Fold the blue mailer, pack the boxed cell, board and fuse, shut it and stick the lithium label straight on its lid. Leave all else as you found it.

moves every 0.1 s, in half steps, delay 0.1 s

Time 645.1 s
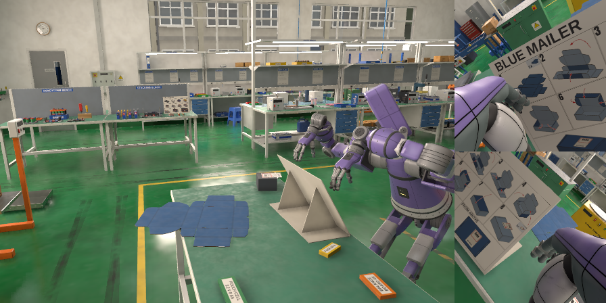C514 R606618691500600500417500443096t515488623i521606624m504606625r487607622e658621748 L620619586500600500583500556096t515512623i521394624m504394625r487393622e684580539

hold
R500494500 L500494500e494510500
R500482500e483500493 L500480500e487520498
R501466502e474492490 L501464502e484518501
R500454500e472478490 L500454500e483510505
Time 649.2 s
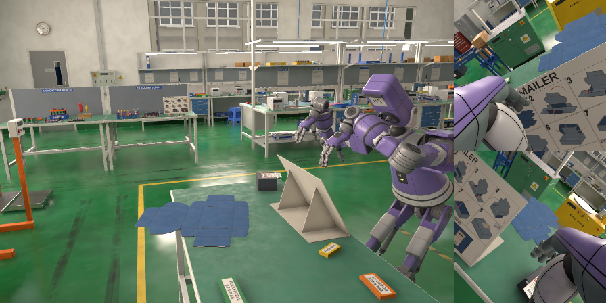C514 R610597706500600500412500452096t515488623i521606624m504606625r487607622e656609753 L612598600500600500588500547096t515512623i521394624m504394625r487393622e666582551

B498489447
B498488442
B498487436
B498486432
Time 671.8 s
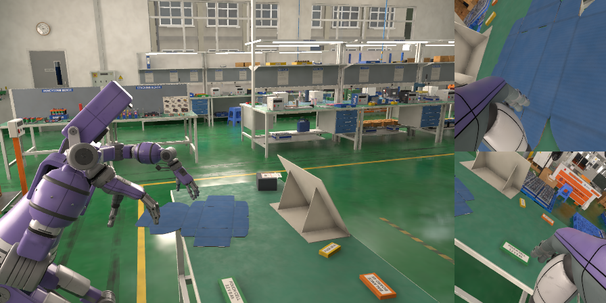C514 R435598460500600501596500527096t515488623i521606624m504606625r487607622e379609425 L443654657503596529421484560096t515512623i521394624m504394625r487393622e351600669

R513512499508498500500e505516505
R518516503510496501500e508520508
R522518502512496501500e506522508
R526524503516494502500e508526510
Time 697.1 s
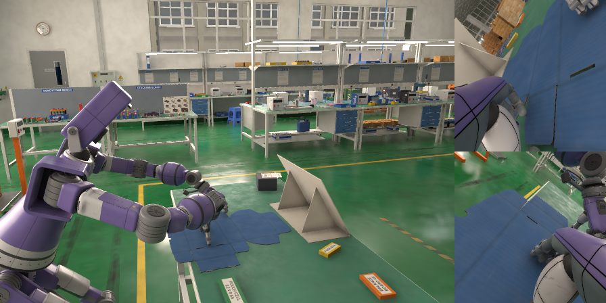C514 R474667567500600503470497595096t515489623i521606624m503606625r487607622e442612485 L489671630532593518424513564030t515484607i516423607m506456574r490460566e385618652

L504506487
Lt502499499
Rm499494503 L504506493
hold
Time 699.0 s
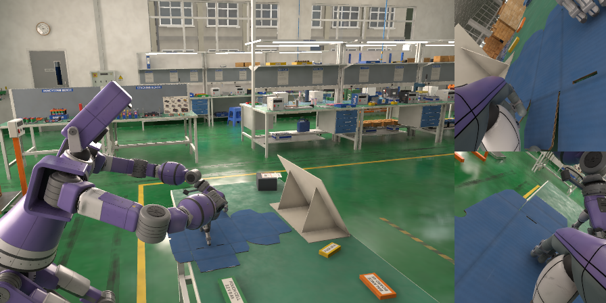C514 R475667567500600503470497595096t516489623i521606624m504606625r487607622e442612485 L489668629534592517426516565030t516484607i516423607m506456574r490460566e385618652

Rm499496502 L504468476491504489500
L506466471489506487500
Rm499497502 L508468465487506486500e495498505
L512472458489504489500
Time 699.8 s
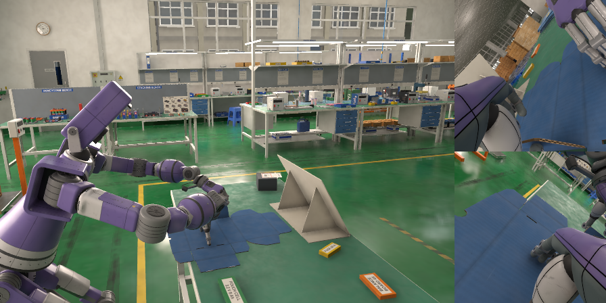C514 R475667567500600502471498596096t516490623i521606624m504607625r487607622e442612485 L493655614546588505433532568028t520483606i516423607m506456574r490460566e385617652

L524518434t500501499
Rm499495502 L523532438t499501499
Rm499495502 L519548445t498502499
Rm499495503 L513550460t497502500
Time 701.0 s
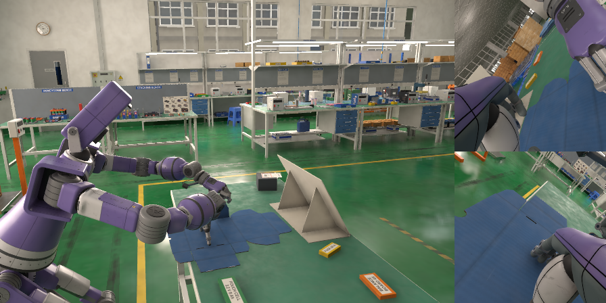C514 R475667567500600503471497596096t515489623i521606624m504606626r487607622e442613484 L493646604546589504434531568030t516484607i516423607m506456574r490460566e391615649

Rm499496501 L397518519503510511500
L395520519503510511500t499500500
L395520519503510511500e422478543
L398520517503510511500
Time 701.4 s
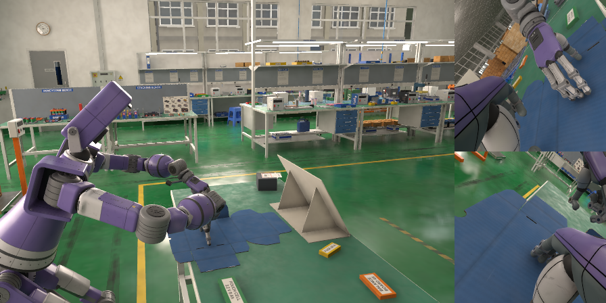C514 R475667567500600503471497596096t515489623i521606624m504606625r487607622e442613485 L470649608540591505436524573030t516484607i516423607m506456574r490460566e375614659

Rm500496502 L398520517503510513500
L398522517503512513500
L400522518505514514500
Rt497503500 L410536517505512514500
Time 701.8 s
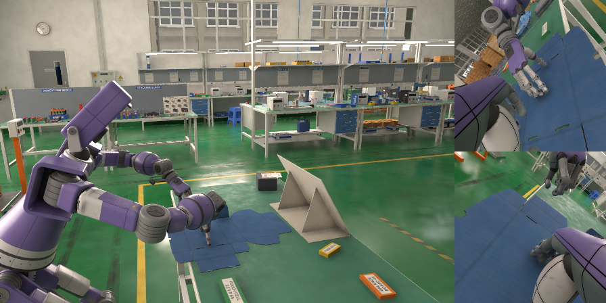C514 R475667567500600503471497596096t515489623i521606624m504606625r487607622e442612485 L448653611533594504441517579030t516484607i516423607m506456574r490460566e358608667

L434564513
L462582508
L484576504
L498554499
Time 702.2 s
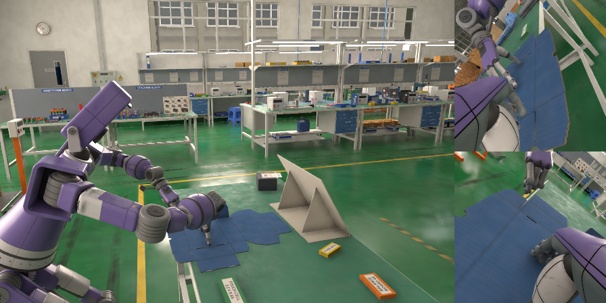C514 R475667567500600503471497596096t515489623i521606624m504607625r487607622e442612485 L435666614529596505443513581030t516484607i516423607m506456574r490460566e347606668

Rt497504501 L506526493
L509508488
L512502487
L509502488
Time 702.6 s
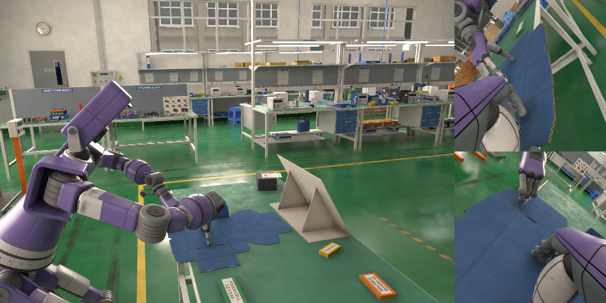C514 R475667567500600503471497596096t515489623i521606624m504607625r487607622e442612485 L435671612529596504443513581030t516484607i516423607m506456574r490460566e348610667

Rt497503500
hold
Lt501498499
Rt497504501
Lt502497499
hold
L505502495
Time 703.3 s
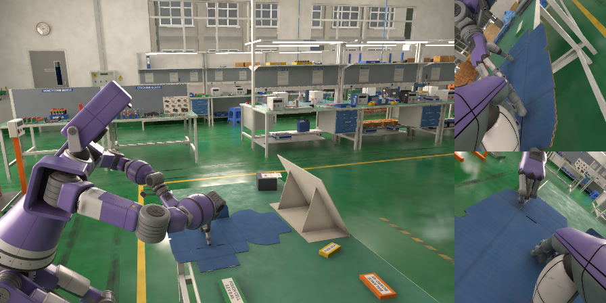C514 R475667567500600503471497596096t515489623i521606624m504606625r487607622e442612485 L436671611529596505443513581030t515485607i516423607m506456574r490460566e349610667

Rt497504500
hold
Lt501497499
hold
Rt498504501
hold
L504496495498500499500
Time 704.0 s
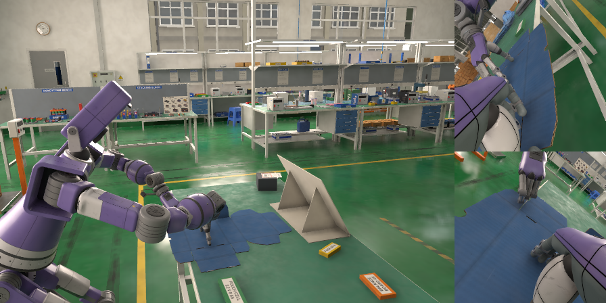C514 R475667567500600503471497596096t515489622i521606624m504606625r487607622e442612485 L436671611529596505443513581030t516484607i516423607m506456574r490460566e349610667

L504486495495502496500
L504476495493502496500
L505470491491502493500
L506466485489504493500
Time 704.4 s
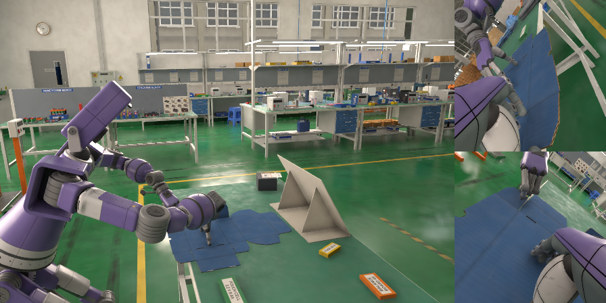C514 R475667567500600503471497596096t515489622i521606624m504606625r487607622e442612485 L436668611531595502444517581030t516484607i516423607m506456574r490460566e348609668

L507464481486504490500e495484505
L509466475484504489500
L510468470484504489500t501497499
Rt500504501m500497502 L513472460488504492500
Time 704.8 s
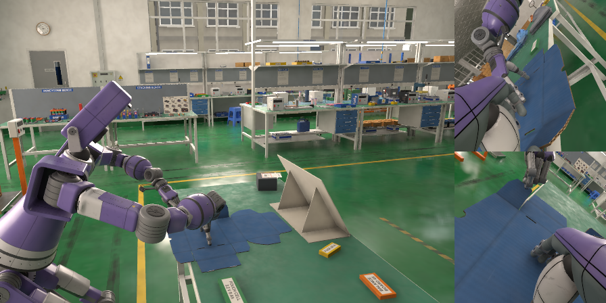C514 R475667567500600503471497596096t513489622i521606624m504606625r487607622e442612485 L437659607538592492448528581029t516484607i516423607m506456574r490460566e346606669

L518480449
L523494438
Rt502503500 L526500435t501500500
L522508434t501501500
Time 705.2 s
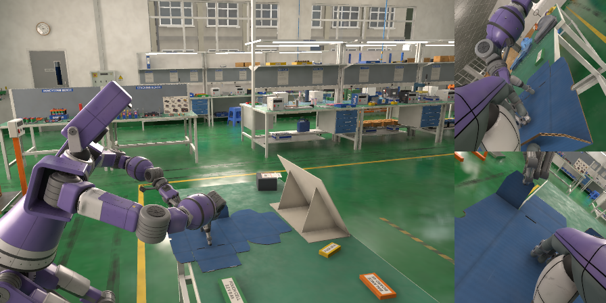C514 R475667567500600503471497596096t514489622i521606624m504606625r487607622e442612485 L440656598539591488450532580027t517481606i516423607m506456574r490460566e351609667

L521520431
Rt502503500 L521536437t500502500
L518552449
Rt503503501m500497502 L513544468t499502500
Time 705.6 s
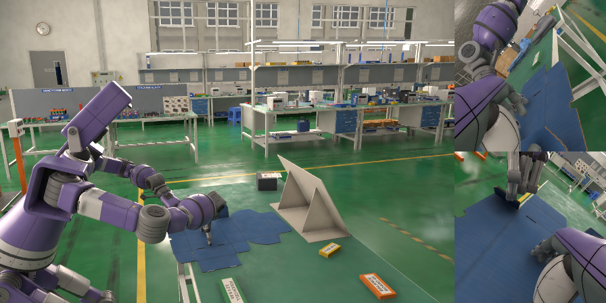C514 R475667567500600503471497596096t514489622i521606624m504606625r487607622e442612485 L444660583539591488450533580028t517482606i516423607m506456574r490460566e362620662

L506522487t499502500
L500482506
Rt503503501 L496442524t500502500
L493418533
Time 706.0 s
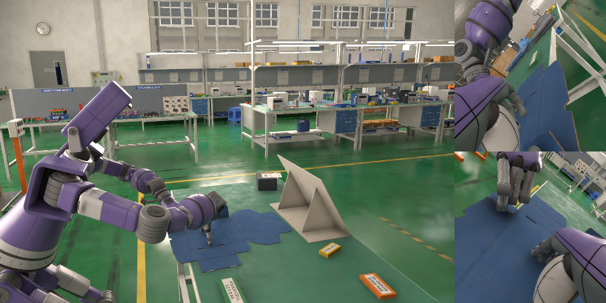C514 R475667567500600503470497595096t514489622i521606624m504606625r487607622e442612485 L445661580540591488450533580030t516484607i516423607m506456574r490460566e364624659

Rm499497501 L490412535t500501500
L497436555501500502500t500499500
Rt504502500 L505474586505500504500
L512496609507498506500
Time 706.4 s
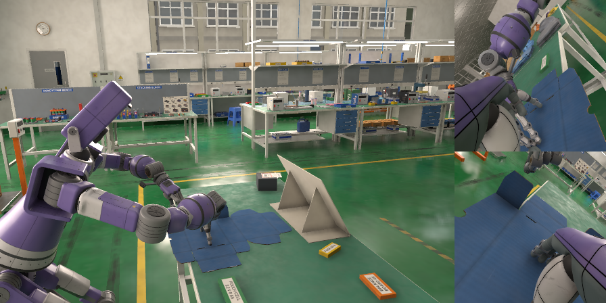C514 R475667567500600503470497595096t514489622i521606624m504606625r487607622e442612485 L443646591539591489450531581030t516484607i516423607m506456574r490460566e360612665

Rt504502501m500497502 L511504611507496506500
L512508613509496507500e468468512
Rt504503501m500498502 L513514611510498509500
L518530600508498508500
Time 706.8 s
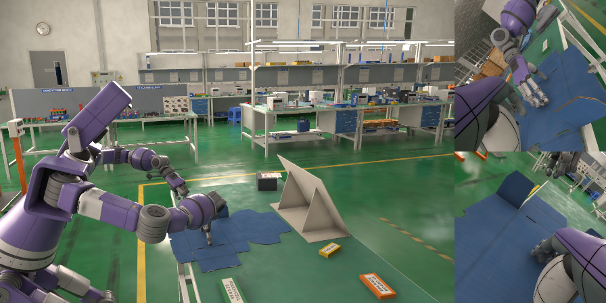C514 R475667567500600503470497595096t514489622i521606624m504606625r487607622e442612485 L445647616535593495447524581029t516484607i516423607m506456574r490460566e351604669

Rt505503501 L524554587509498507500
L529574576509496507500
L533586569511496507500
L526582551509498505500
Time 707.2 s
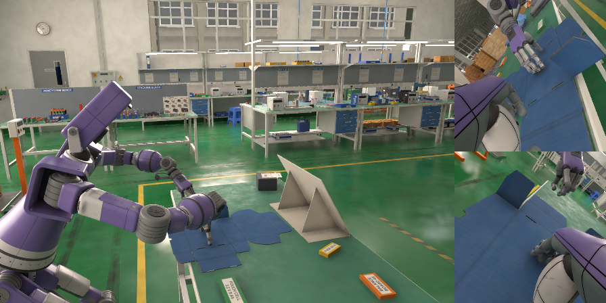C514 R475667567500600503470497595096t515489622i521606624m504606625r487607622e442612485 L450659635530595501444516581029t516484607i516423607m506456574r490460566e352606668

L515566527
L510542509
L508518494
Rm499499502 L506504487
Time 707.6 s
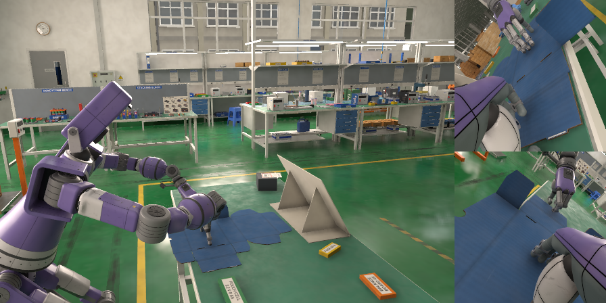C514 R475667567501600503470497595096t515489622i521606624m504606625r487607622e443612485 L453671640529596504443514581029t516484607i516423607m506456574r490460566e357612666

L506504485
L506504487
Rt505502500 Lt501501500
hold
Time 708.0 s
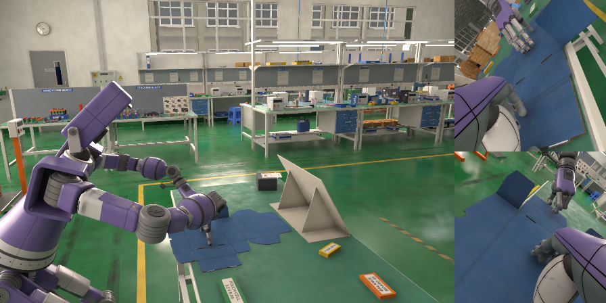C514 R475667567500600503470497595096t515489622i521606624m504606625r487607622e442612485 L454671638529596505443513581030t515484607i516423607m506456574r490460566e358613666

hold
Rt505502501
hold
Lt502499499
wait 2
Rt503502500
hold
Rm499500501
Rt503502501 Lt502499499
hold
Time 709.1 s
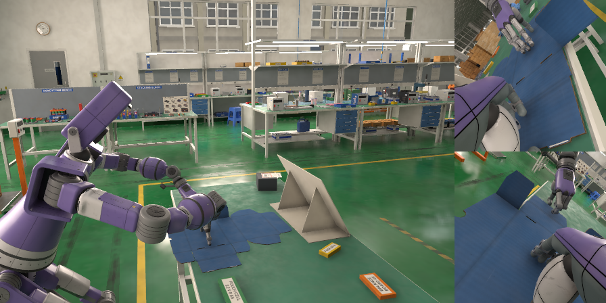C514 R475667567500600503470497595096t516489622i521606624m504606625r487607622e442613485 L454671638529596505443513581030t515484607i516423607m506456574r490460566e358613666

Rt502502501 L502498494496500499500
L502486492491502495500e495494503
L503474490486504490500
L501466488481506486500
L502464484477508485500t502498499
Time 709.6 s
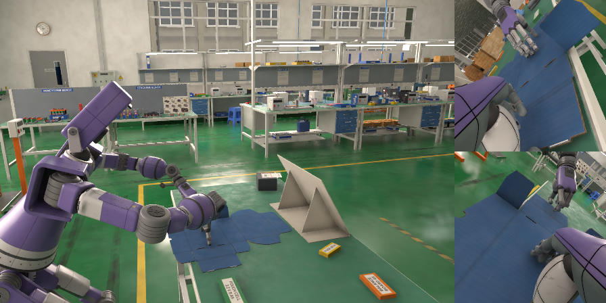C514 R475667567500600503470497595096t516489622i521606624m504606625r487607622e442613485 L454669638531595501445517581030t516485607i516423607m506456574r490460566e356612666

Rm500501501 L504462478474508482500
L506462472472508480500
Rt501503500 L507464469470510479500t502497499
L510462457474508482500t502497499
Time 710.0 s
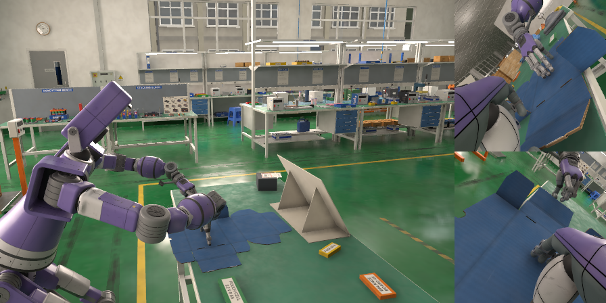C514 R475667567500600503470497595096t516489622i521606624m504606625r487607622e442612485 L454659634544588482454540579030t516485607i516423607m506456574r490460566e353614666

L517456438481506486500
Rt501502501 L522448427488504492500e517498498
Rt501502501 L523438432e524482502
L523438432t501500500e526478503
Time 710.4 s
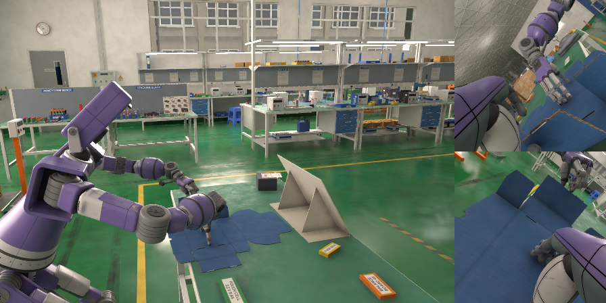C514 R475667567500600503471498596096t516490622i521606624m504607625r487607622e442612485 L457649623551580468462554575028t517482606i516423607m506456574r490460566e354616665

L525448426t500501500e534484499
L527460418e541488495
L527474416e548492490
L528488412t499501500e554496486
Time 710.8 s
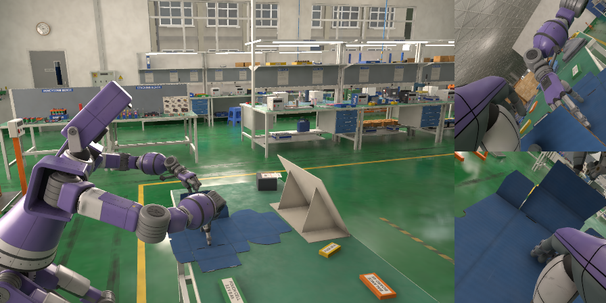C514 R475667567500600503471497596096t516490622i521606624m504606625r487607622e442612485 L462637607551580468462555574029t517483607i516423607m506456574r490460566e361612665

Rt500502500 L530504413e557500480
L524512434t499501500e544498483
L510508470
R500508494496506499500t500502501 L502478501
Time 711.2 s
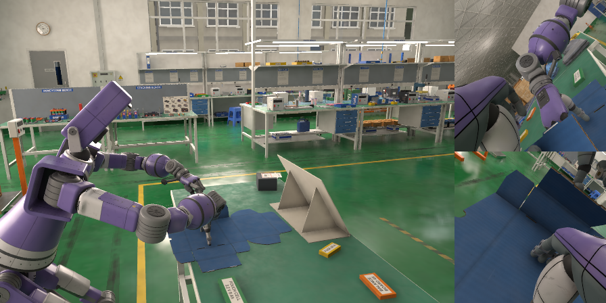C514 R475667567500600503471498596096t516490622i521606624m504607625r487607622e442612485 L468637589551579467462555574029t516484607i516423607m506456574r490460566e372611661

R507472489498514493500 L496434522
R520450481501522488500 L494426521503502505500
R532450474506526485500t500498500 L493460509510506515500
R545470465508528488500t499497500m500500499 L496494499515506523500
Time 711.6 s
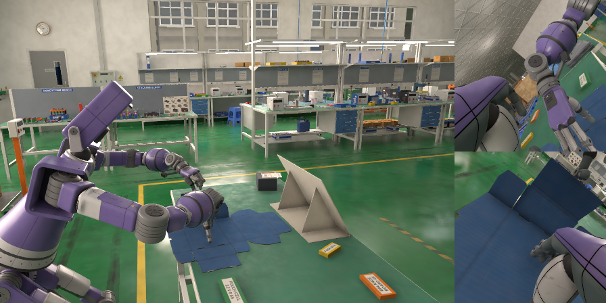C514 R477662564505600503479498598096t516492623i521606624m504607626r487607622e442609479 L467626591550580468462554575029t516484607i516423607m506456574r490460566e372606663

R557476458508528488500t499496500 L499504496516506523500
R565476453508526486500m500500499e490484462 L497504495516506523500
R568474448509526484500e489484464 L497504495516506523500e537470487
R566476448508526486500e490490470 L498504493516508523500
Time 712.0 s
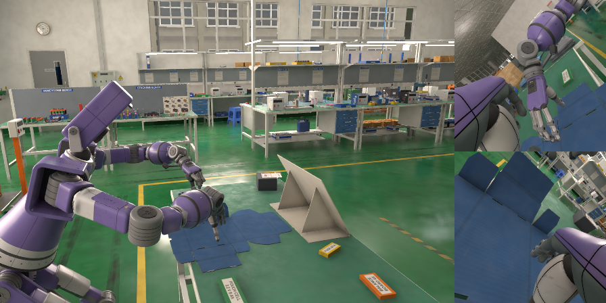C514 R490656555517598506500493600096t515487623i521606624m504607625r487607622e440606470 L466626591534591476458538582029t516484607i516423607m506456574r490460566e379601661

R568478448508528486500e489490472 L497504495516508523500
R552484460505522489500e493494481 L497504497512504518500
R526490480 L499502498506502510500
R505498497501502498500
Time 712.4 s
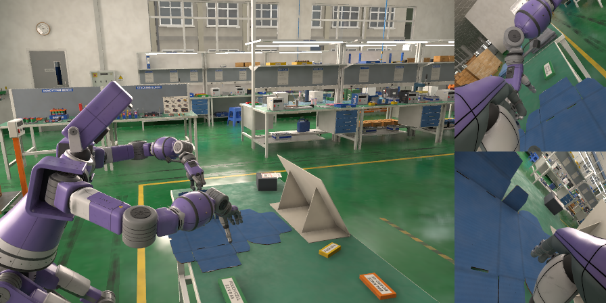C514 R504651545527596508518487598096t515488623i521606624m504607625r487607622e438604464 L465627590518597485457522588029t516484607i516423607m506456574r490460566e386596658

hold
R500502500
hold
Lt500501502i500498503m500500501
Lt501505509i500492511m500499513r500501506
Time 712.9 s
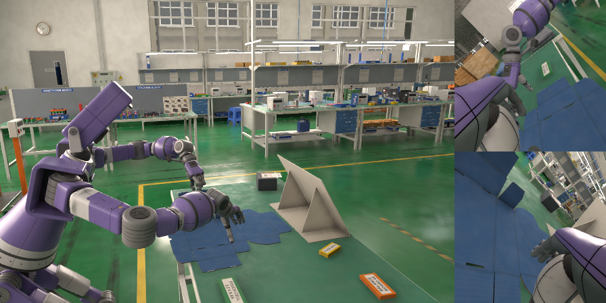C514 R505650545528596508519487597096t515488623i521606624m504607625r487607622e437604464 L465627590517598485457521588030t516484607i516422607m506456574r490460566e386595657

Lt502514515i502482516m499488534r499497528
Lt500522514i503477512m498457546r498469551
Lt497522507i505483505m499447534r497441547
Lt500514501m500457514r499444524
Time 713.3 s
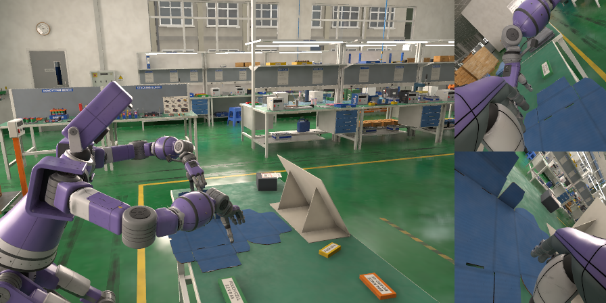C514 R505650545528596508518487597096t515488623i521606624m504607625r487607622e437604464 L465627590517597485457521588074t517503624i518398624m504430619r488445611e386595657

Lt499506499i502498500m500475502r500464503
Lm500488500r500485498
Lr500493499
Lr500497499
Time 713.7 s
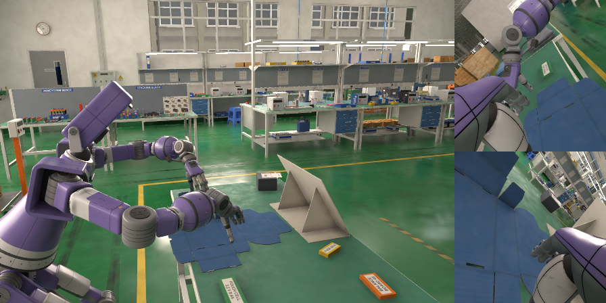C514 R505650545528596508518487597096t515488623i521606624m504607625r487607622e437604464 L465627590517597485457521588096t515512623i521395624m504395626r488395622e386595657

Rm500498500
Ri498499500m500480499r500489501
Ri496499500m500456486r500458494
Ri495500500m502446462r502437467
Ri496500500m502460457r503451448
